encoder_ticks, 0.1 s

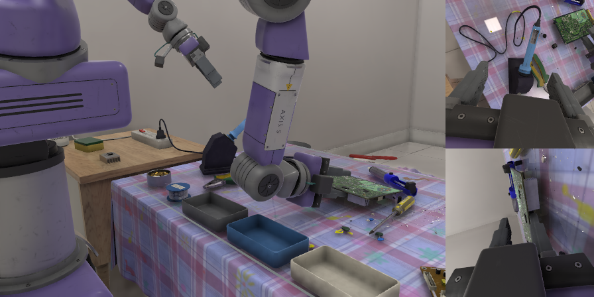R joints 27 86 -7 95 -22 -79 76, 543 -260 46, 96 -3 -28, -28 1 -96, 32. L joints 35 46 29 109 -26 9 -28, 528 146 236, 41 -47 -78, -56 -81 18, 94. Torso joints 7. Camera -79 -738 317, 56 79 -25, 81 -58 -4
2353,3026,1966,3125,1799,1153,2912,32,2449,2567,2380,3292,1750,2147,1727,94,7

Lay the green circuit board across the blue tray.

2353,3024,1966,3127,1799,1153,2912,0,2449,2567,2380,3292,1750,2147,1727,94,7
